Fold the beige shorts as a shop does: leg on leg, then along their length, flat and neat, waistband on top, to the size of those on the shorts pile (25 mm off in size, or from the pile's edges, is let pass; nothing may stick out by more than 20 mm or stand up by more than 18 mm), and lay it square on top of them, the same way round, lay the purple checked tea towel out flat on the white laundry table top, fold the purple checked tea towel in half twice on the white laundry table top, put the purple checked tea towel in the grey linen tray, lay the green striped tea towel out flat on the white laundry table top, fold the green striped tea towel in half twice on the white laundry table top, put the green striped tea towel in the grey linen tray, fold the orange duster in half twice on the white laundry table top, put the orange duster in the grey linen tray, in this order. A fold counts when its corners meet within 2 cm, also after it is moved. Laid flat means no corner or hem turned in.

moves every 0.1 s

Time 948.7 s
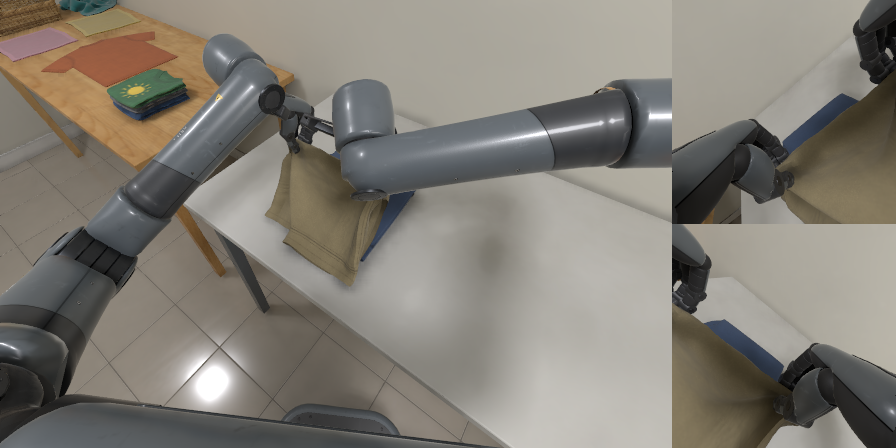C553 R520602353498600497559503581003t517538623i524557625m506558624r487553622e589533299 L482602382498600497438496422004t517461622i525441625m506440624r487446621e416589301 E506553

R508503510 L508503510500500500500
R505502507 L505502507
L502501503
R501500500
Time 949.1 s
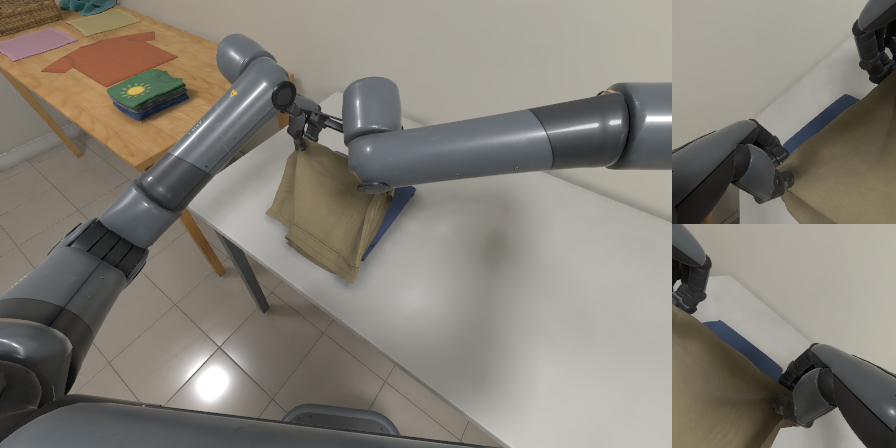C553 R522603356498600497559503581003t517538623i524557625m506558624r487553622e590534299 L484603385497600497438496422004t517461622i525441625m506440624r487446621e419588303 E506553

hold
hold
hold
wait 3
R502501503 L502501503
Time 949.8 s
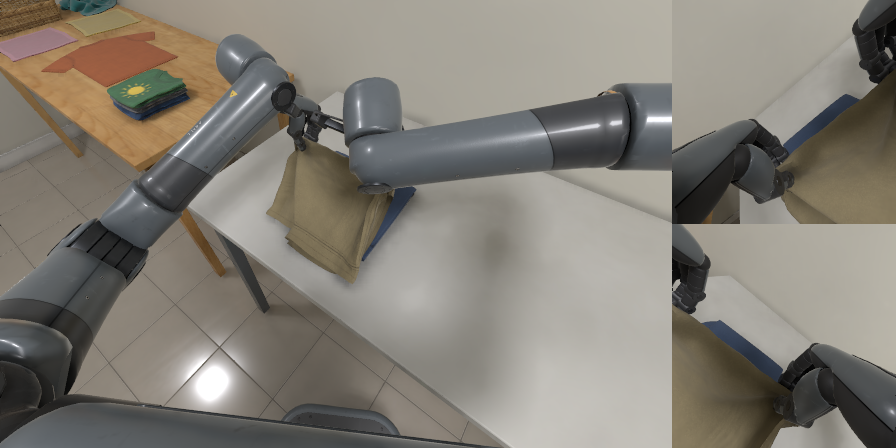C553 R522603356498600497559503581003t517538623i524557625m506558624r487553622e590534299 L484603385498600497438496422004t517461622i525441625m506440624r487446621e419588303 E506553

R505503506499501501500 L505503506
R508506510 L508506510499500501500
R510508513 L510508513
R511510513499500501500 L510510514499500501500
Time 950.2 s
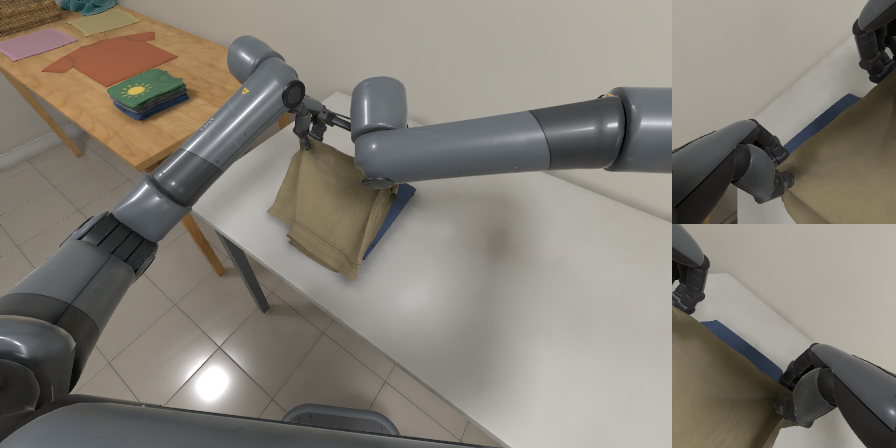C553 R525606361497600496560505580003t517538623i524557625m506558624r487553622e591536299 L488606390497600496438495422004t517461622i525441625m506440624r487446621e423587305 E506553

R510510513 L510510513
R510510513 L510510512
R510511512499500501500 L509510512500500500500
R510511512 L509511512499500501500
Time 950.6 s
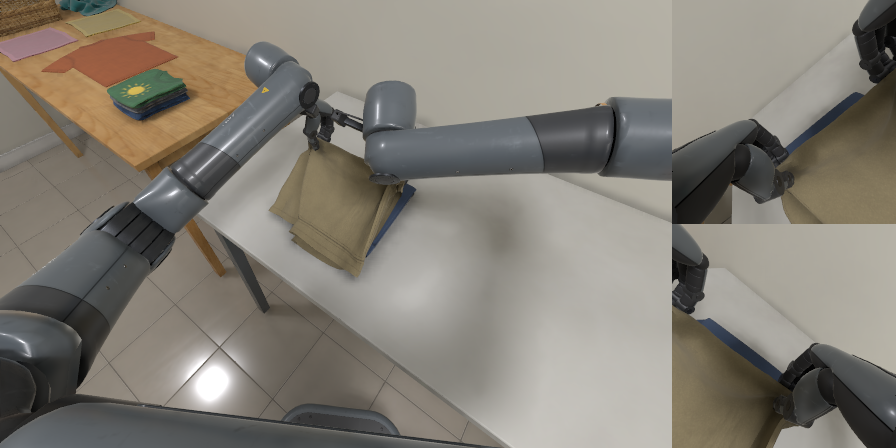C553 R530611366496600495560507580003t517538623i524557625m506558624r487553622e592539299 L492611395496600495438494422004t517461622i525441625m506440624r487446621e429585308 E506553

R510510512 L509511512
R509511512499500500500 L510511512
R509512512499500501500 L509511512499500500500
R509513512 L509512512499500501500
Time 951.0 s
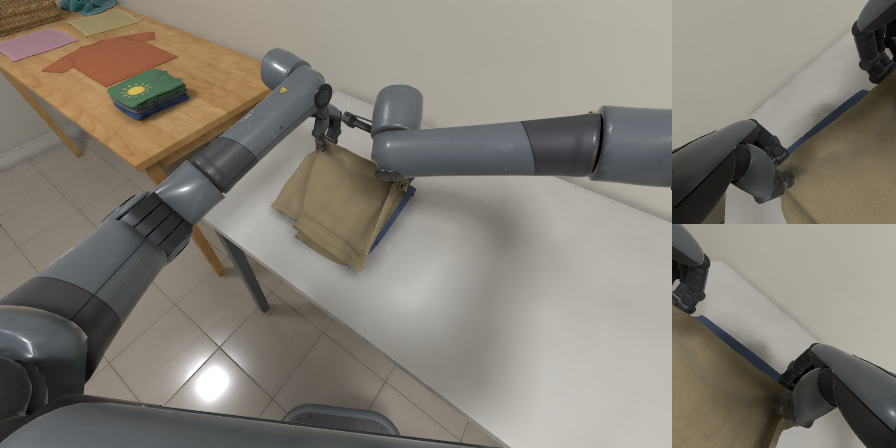C553 R534616372495600493559509580003t517538623i524557625m506558624r487553622e591542299 L496616401495600493438492422004t517461622i525441625m506440624r487446621e436583311 E506553

R510513511500500501500 L509513511
R509513511499500501500 L509513511500500501500
R508513511 L508514511
R508514510499500501500 L507513511499500501500
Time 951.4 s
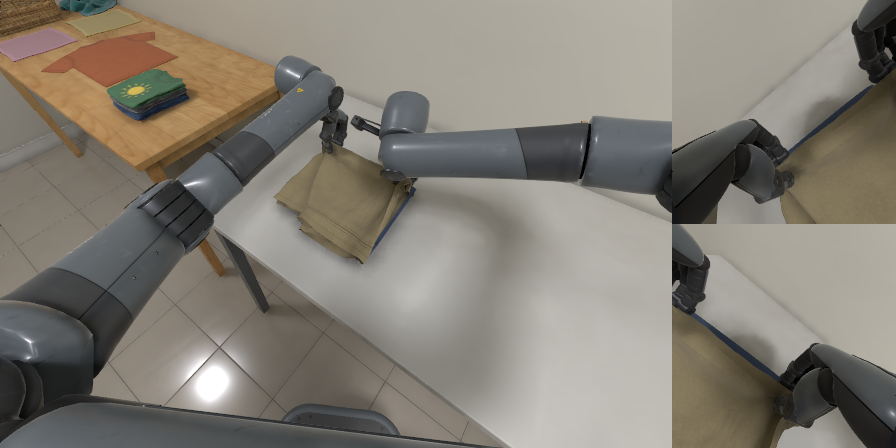C553 R537622377494599492559510580003t517538623i524557625m506558624r487553622e591546300 L500622406494599492438490422004t517461622i525441625m506440624r487446621e444580313 E506553

R508514510498500501500e497505502 L507514510
R507512509499500501500e497504503 L507513508499500501500
R506511507499500501500e497505502 L506512507498500501500
R505508505 L505508505
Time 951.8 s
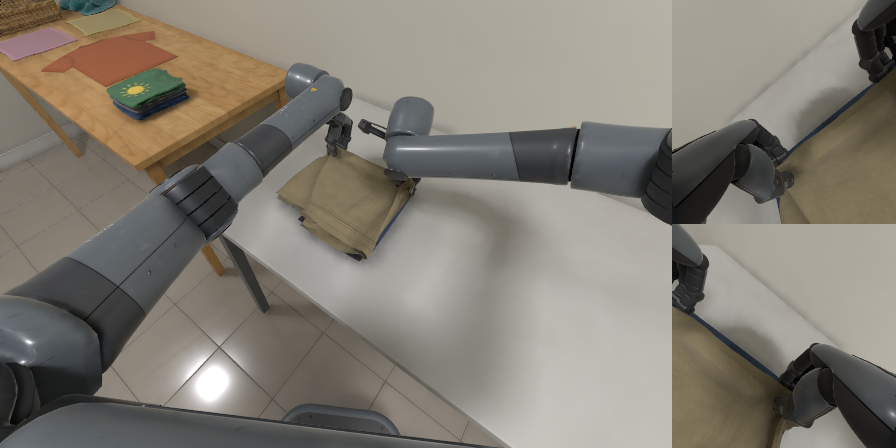C553 R541628380492599489559514580003t517538623i524557625m506558624r487553622e589548301 L503628409492599489439487422004t517461622i525441625m506440624r487446621e454574315 E506553

R503506503 L503506503500500501500
hold
hold
hold
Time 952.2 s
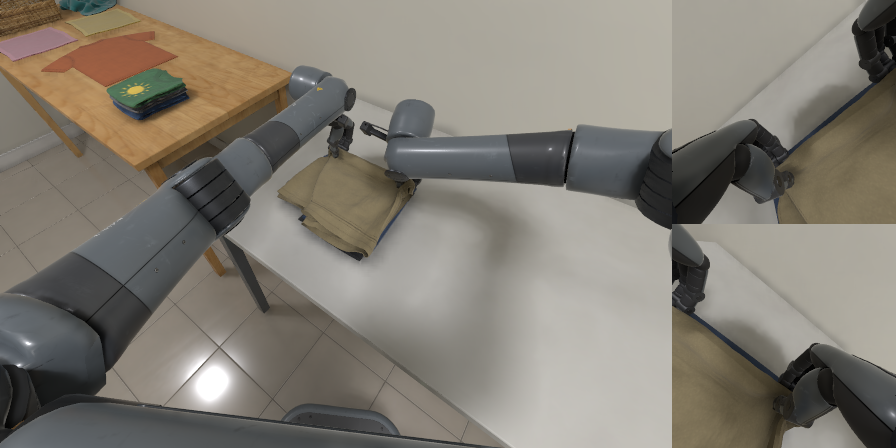C553 R541629381492599489559514580003t517538623i524557625m506558624r487553622e589549301 L503629410491599489439486422004t517461622i525441625m506440624r487446621e457573316 E506553

hold
R501500501
hold
R500500500
hold
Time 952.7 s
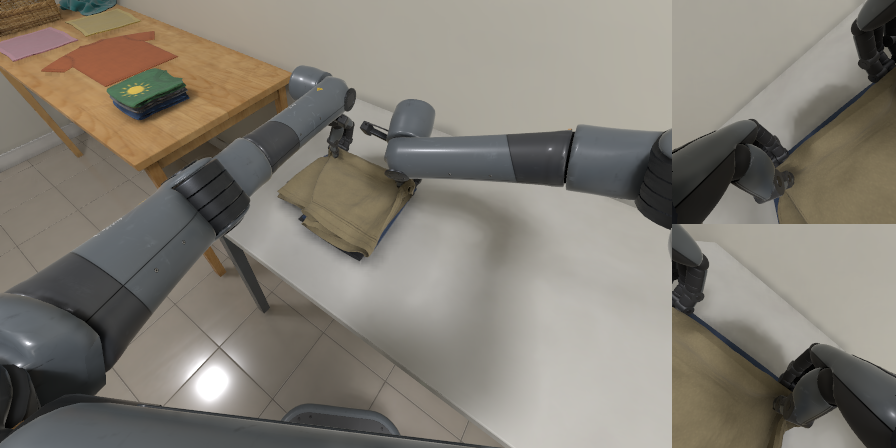C553 R541629381492599489559514580003t517538623i524557625m506558624r487553622e589549301 L503629410491599489439486422004t517461622i525441625m506440624r487446621e457573316 E506553

Le498495502
Le495492504
L500499501e493492504
Le492492505
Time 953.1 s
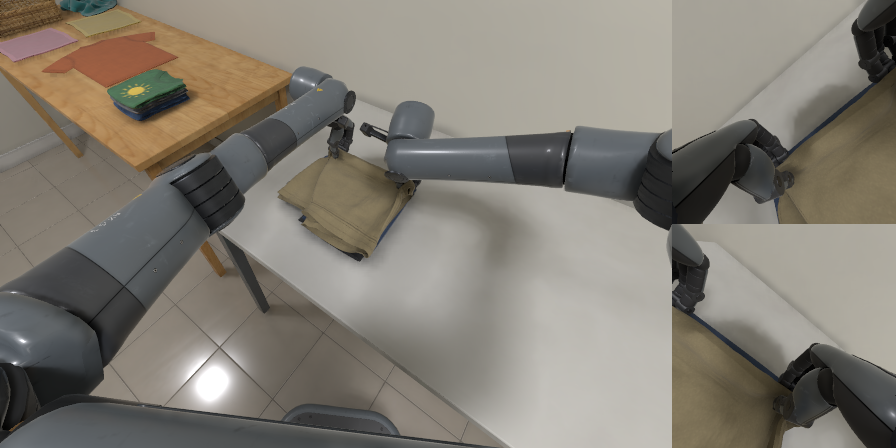C553 R541630381492599489559514580003t517538623i524557625m506558624r487553622e589549301 L503630410491599489439486422004t517461622i525441625m506440624r487446621e455571317 E506553

Le492491504
R501500501499500501500 L502503499499501500500e500488503
R502504503498500501500 L504510499497501500500e523484501
R504508505498500502500t503523491i499485494m500492497 L503506503498500501500t503478491i499516494m500507497e538482498
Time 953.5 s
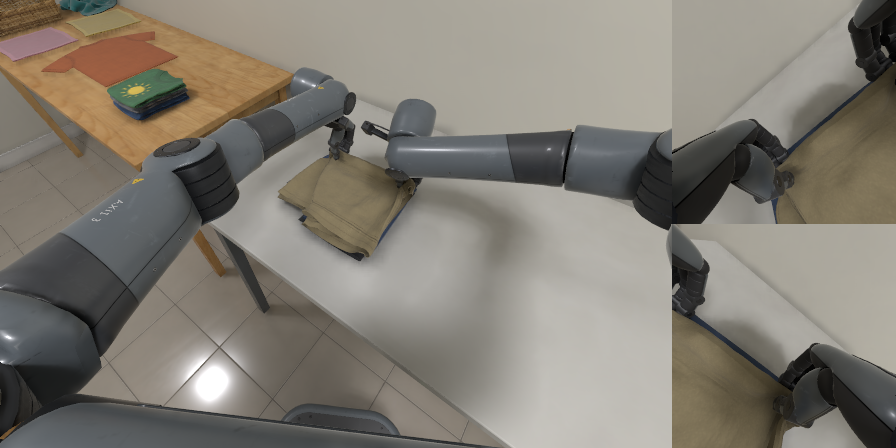C553 R542630382491599488559515579003t517538623i524557625m506558624r487553622e589549301 L504632410491599487438484423004t517461622i525441625m506440624r487446621e458565318 E506553

R504507505498500502500t502517494i499488496m500494498 L501498505t502482493i499514496m500506498e526488496
R504503504t501513496i499490497m500495498 L500497503501500500500t502485494i499512496m500505498e509496499
R501500502t501510497i499492497 L499500500t502486495i499511496e501501501
Rt501508498i499494498m500496499 Lt502488496i499510496r500501500e499502501
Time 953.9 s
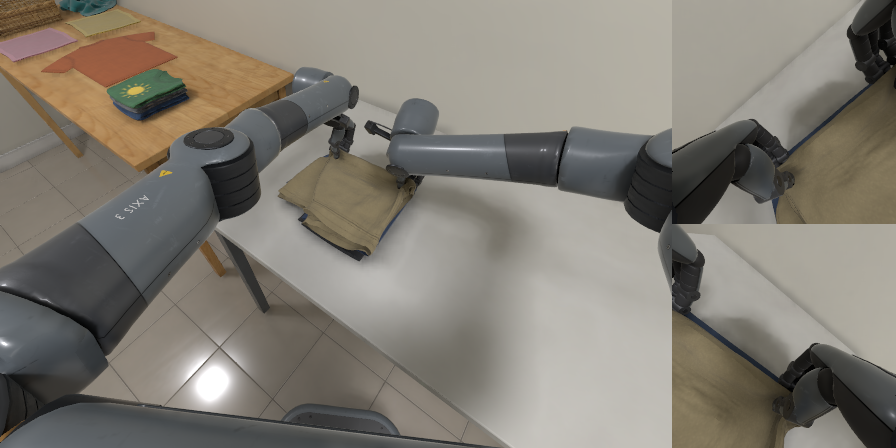C553 R543632384489598486559518579004t517536623i524557625m506558625r487553622e588551302 L504631411490599488438484423004t517461623i525441625m506440625r487446621e464562317 E506553

Rt500507498i500495498m500497499 Lt501490497i499509497m500504498
Rt500505499i500496499r500498499 Lt501491497i499508498
Rt500504499i500497499m500498499 Li499507498m500503499
Rr500498499 Lt501491497
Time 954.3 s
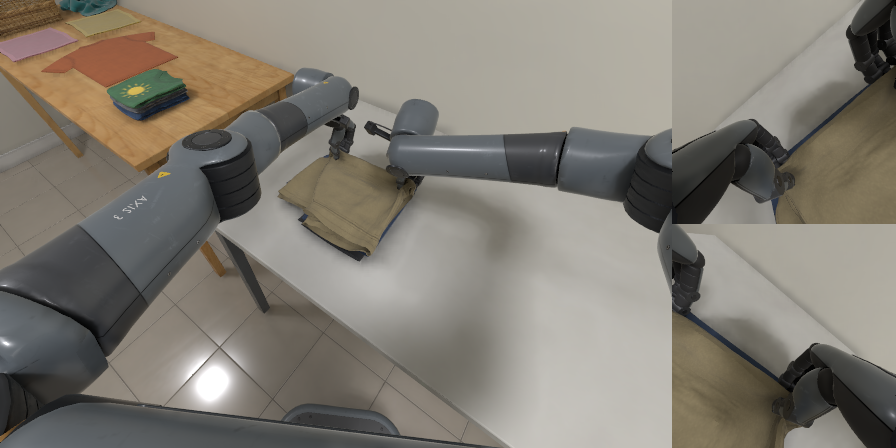C553 R543632383489598486559518579006t517535624i524557625m506558625r487552622e587551301 L504631411490599487438484423005t517462623i525442625m506440624r487447621e464563317 E506553

R501493500t500502499i500500499m500501499r500502500 L500494501t501495498i500504498m500500499r500497500e509496500
R503483501t500493500i501508500m500508500r499507500 L501485503t500506500i501494499m500493500r499488501e507491501
R507472500t500486500i501514500m500511499r498519500 L501477504t500516501i501486500m500488500r499484500e490490504
R509464497t500485500i501516500m500512500r499516500 L499482503t500518500i501484500m500487500r498482500
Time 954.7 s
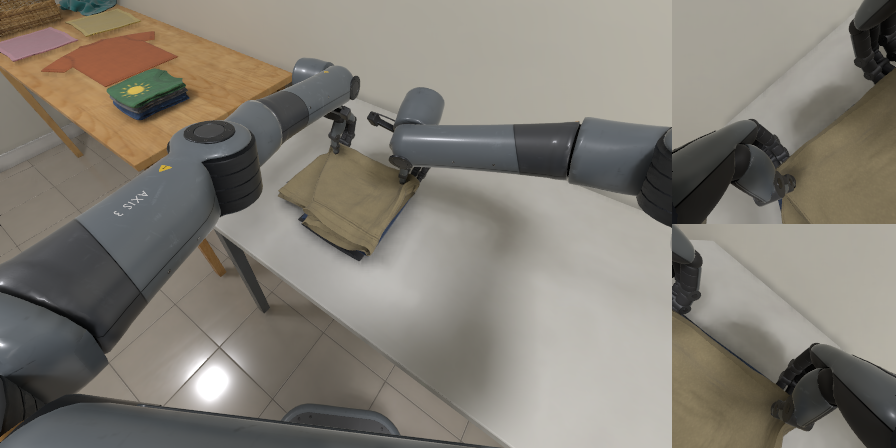C553 R544627384489598486559518579013t517532624i525561625m506562625r487556622e590547300 L504627412490599488438484423010t517465623i525439624m506437624r486440622e464559318 E506553

R506471497m500511500r499510499 L499492500t500516500i501487500
R502488498r499508499 Lt500507500i501495500m500495500
hold
hold
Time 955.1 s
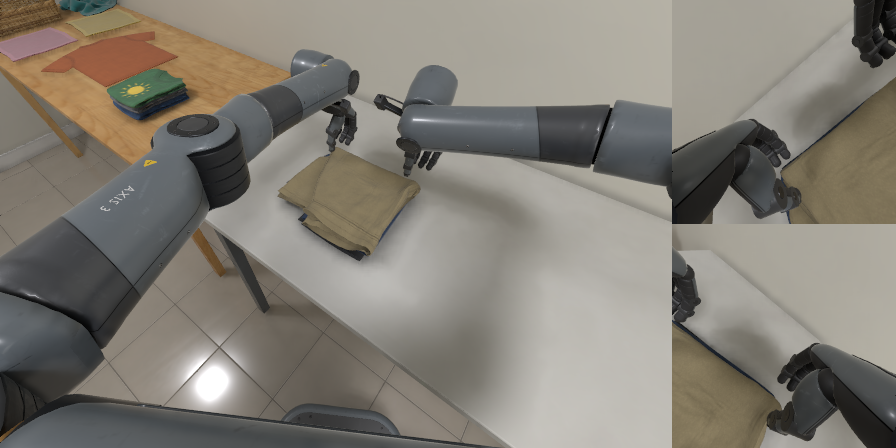C553 R546618383489598486559518579039t517519624i526575625m506575625r485573621e592543299 L504623413490599488438484423040t517482623i526425625m506425624r485425621e461559318 E506553

hold
hold
hold
hold
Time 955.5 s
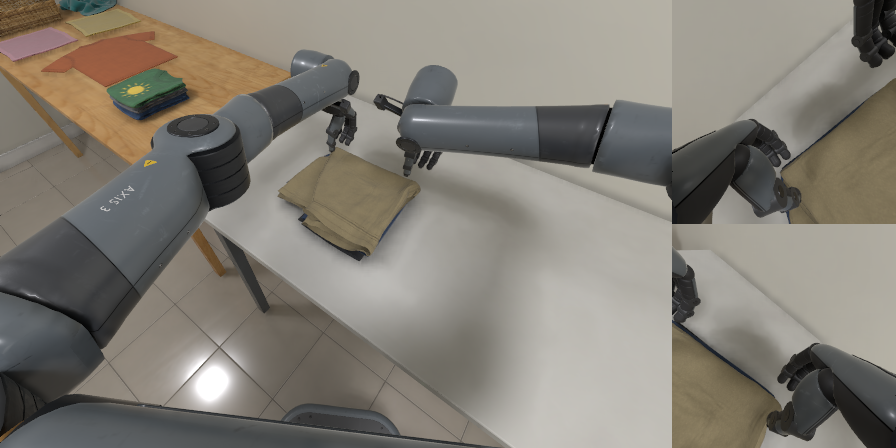C553 R546618383489598486559518579040t517518624i526575625m506575625r485575621e592543299 L504623413490599488438484423040t517481624i526425625m506425624r485425621e461559318 E506553

R502497495t500502500i500498500m500498500r500499500 L495495499501501499500t500499500i500501500
R505493490 L490490496503501498500
R506489485 L483485493504502496500
R508487478 L478480490505505495500
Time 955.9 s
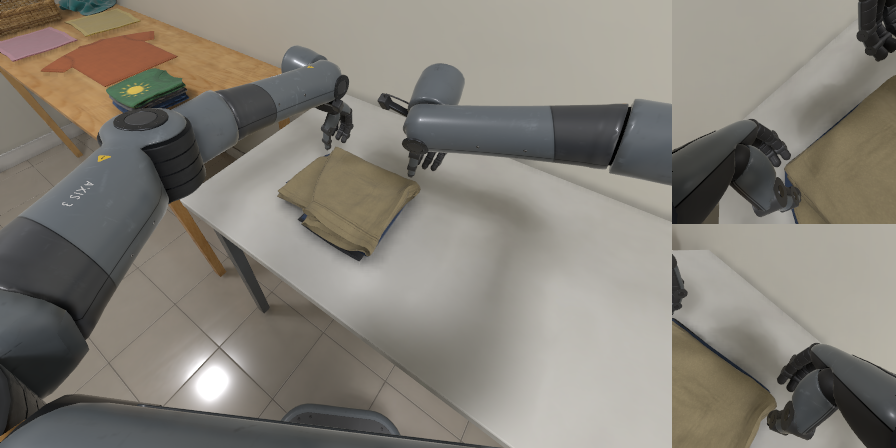C553 R548615379489598486559518579037t517520624i526573625m506573625r485574621e596542296 L500620411492599491436488424039t517481624i526426625m506425624r485425621e444557320 E506553

R511490473500497500500e522488482 L476479489505507495500
R511495474501491500500 L478484489502508497500
R509499475502486500500m500501500 L480489491501510498500
R509501476502485499500 L481492492500510499500
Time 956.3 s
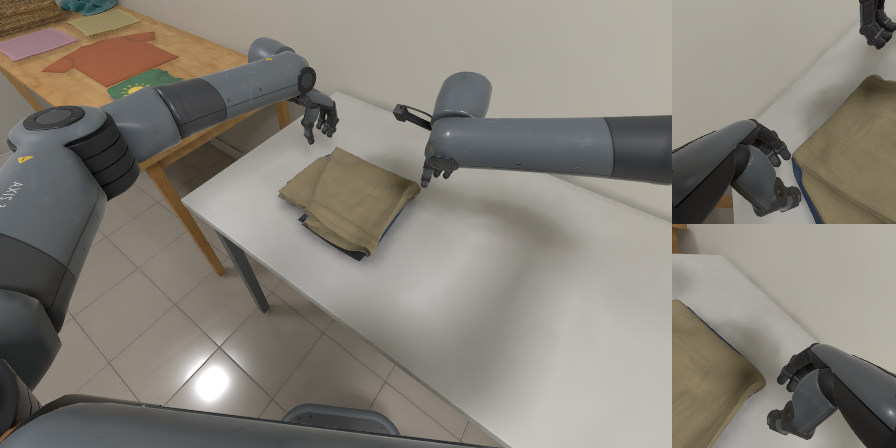C553 R552613368491599487548516586036t517520624i526573625m506573625r485574621e606538287 L490613407497600497427496432039t517481624i526426625m506425624r485425621e426555318 E506553

R508500477502486499500 L481492493499510499500e484495494
R507500477502486500500 L481492493499510499500e487495496
R507501476502485500500t500499500i500501500 L481492493500510499500e487498495
R507500477502485500500 L482493493500510500500e488499494
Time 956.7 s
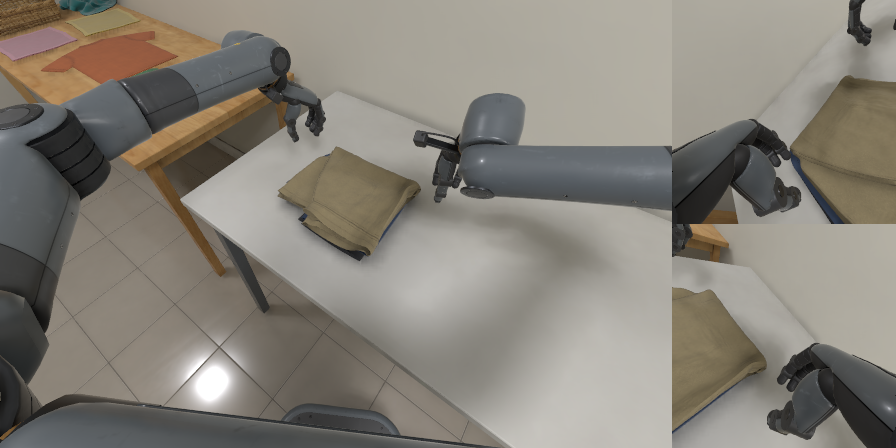C553 R556612357495599489528512595037t517520624i526573625m506574625r485574621e615536277 L482609404498600498417497444039t517481624i526426625m506425624r485425621e419554315 E506553

R507500478502485500500 L483495493500510500500i500499500e491498497
R506500479502486500500 L484495494500510499500
R505500480503486500500r500501500 L484495495500510499500
R505500480503485499500 L485496495500510499500
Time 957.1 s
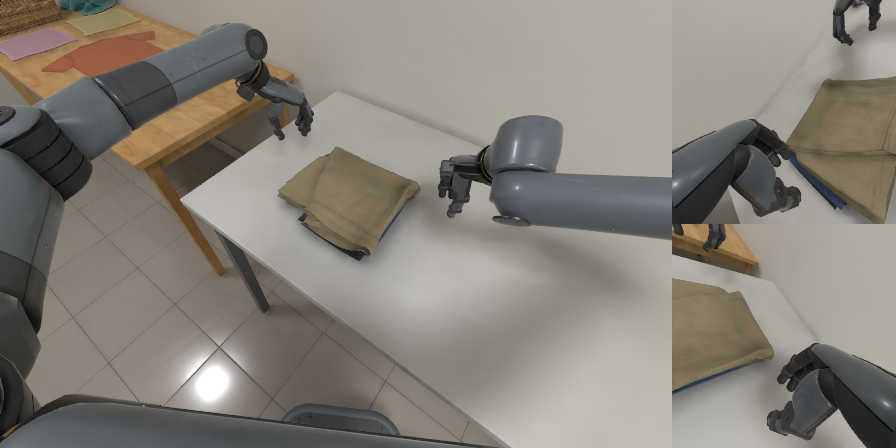C553 R558612348497600493506508600038t517519624i526574625m506574625r485574621e621535265 L475607401498600499410498457039t517481624i526425625m506425624r485425621e415553313 E506553

R505500481502486499500 L487496495500510499500
R504500482502486500500 L488497496500509500500
R504501483502485500500m500501500 L489497497500509500500
R503500484502485500500 L490498498500510499500
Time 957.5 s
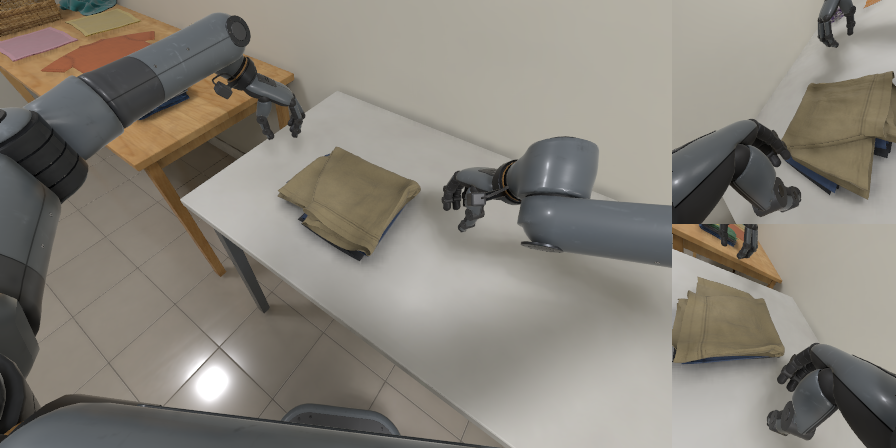C553 R560612340500600496483504599038t517519624i526574625m506574625r485575621e624534255 L469605400499600500404499471039t517481624i526425625m506425624r485425621e414554313 E506553

R501499486502487500500 L492498499500510499500
R501500488502488500500 L494499499500508500500
R501501490502490500500 L497499500500507500500
R501501493501493500500 L498500500500505500500
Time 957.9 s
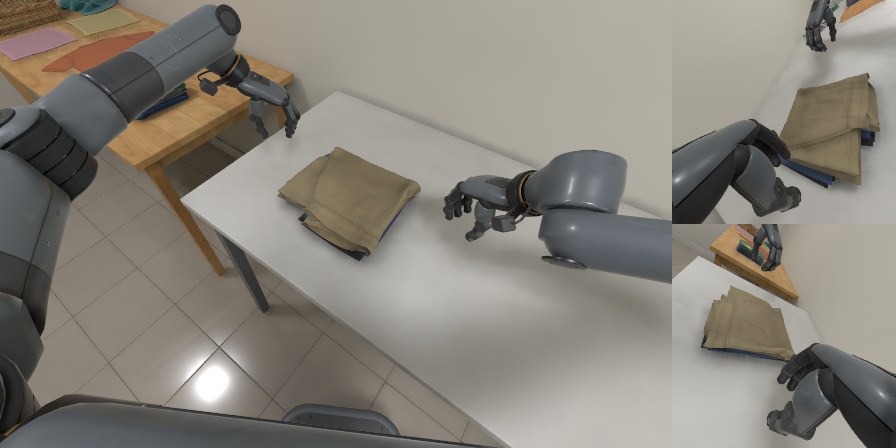C553 R561612335500600499467501594038t517519624i526574625m506575625r485575621e625532248 L467605399500600500402500483039t517481624i526425625m506425624r485425621e417554314 E506553

R499500496500496500500 L499500500500503500500
R499499499500498500500
hold
hold
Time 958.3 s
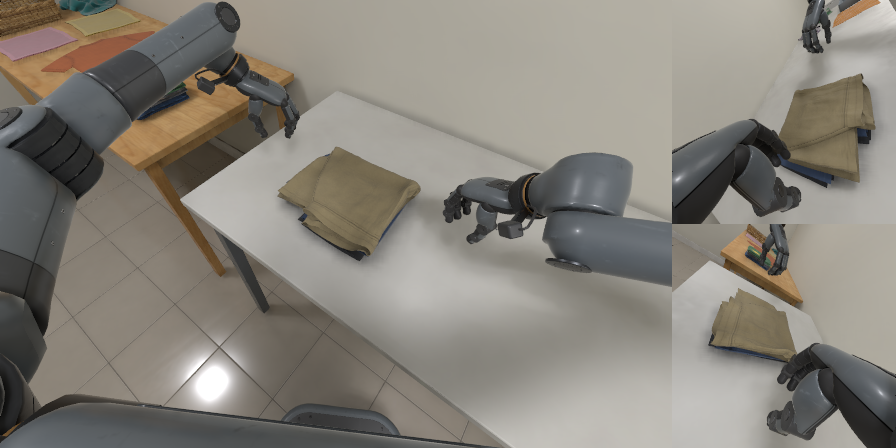C553 R560612334500600500462500592038t517519624i526574625m506575625r485575621e625532247 L466605400500600500401500487039t517481624i526425625m506425624r485425621e418554315 E506553

hold
Rt503501500i500503500
Rt526513499i502519499m500511502r500504501
Rt548534487i504543491m500537501r499515501
Rt550554471i506557479m500558491r496547493
Rt526565457i505549474m500558482r494561480
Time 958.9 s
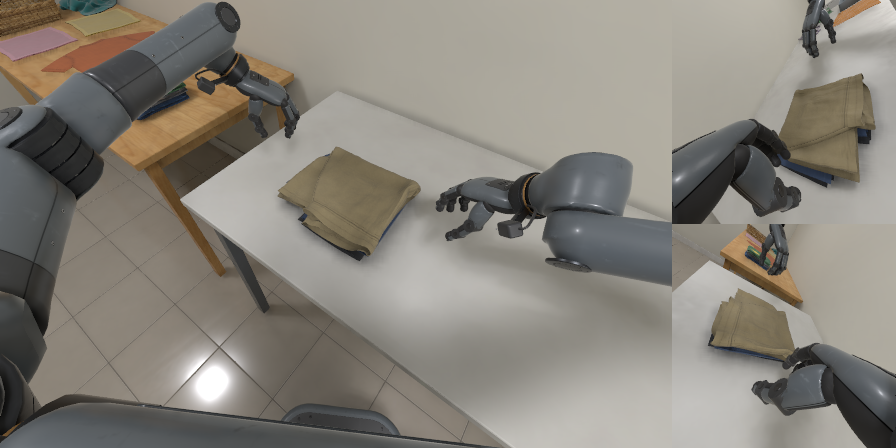C553 R560612334500600500462500592047t563547614i530614618m506608627r483592622e625532247 L466605400500600500401500487039t517481624i526425625m506425624r485425621e418554315 E506553

Rt495556460m500542477r495550477
Rt484534475
Rt486515490i500504495m500510491r499509490
Rt494504498m500505495
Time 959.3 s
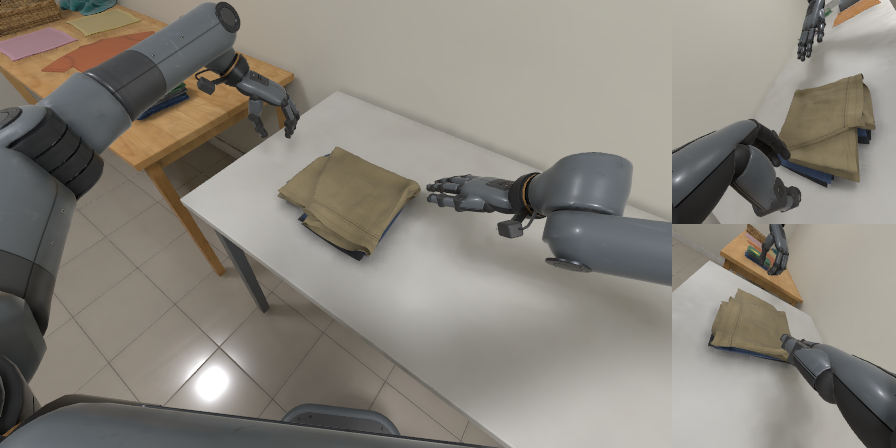C553 R560612334500600500462500592028t561601575i533642598m506650604r478642599e625532247 L466605400500600500401500487039t517481624i526425625m506425624r485425621e418554315 E506553

R501501503501499500500t497502499
R502503509503498502500
R503505517505495503500
R504508526507493504500e499504513
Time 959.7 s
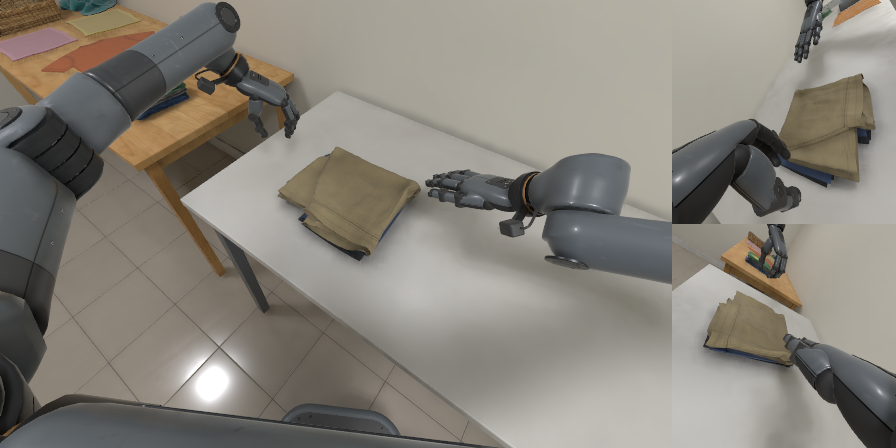C553 R561613338498600504458496591028t558603574i533643596m506653602r478644597e625533248 L466605400500600500401500487039t517481624i526425625m506425624r485425621e418554315 E506553

R503511530508492506500
R501513529509492506500
R499515528509492506500
R497516526509492506500
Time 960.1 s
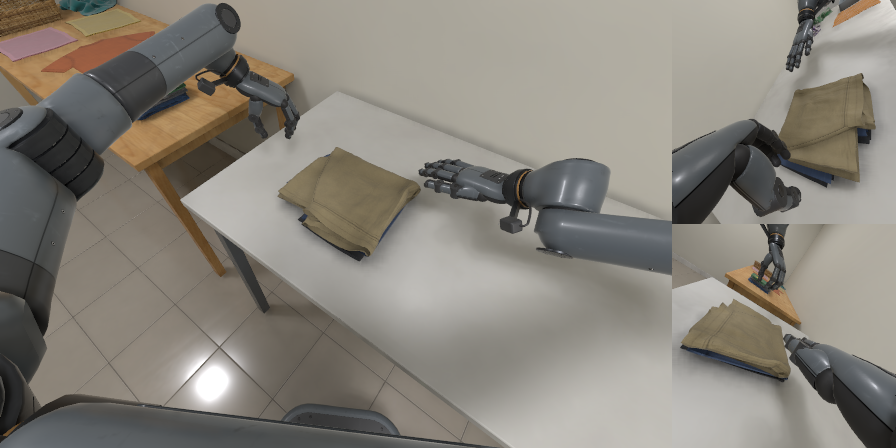C553 R561619351488598515448481583028t558603574i533643596m506653601r478644597e624539256 L466605400500600500401500487039t517481624i526425625m506425624r485425621e418554315 E506553

R495517524509492506500
R492518521509492505500
R489519519509492505500
R487519517508493505500
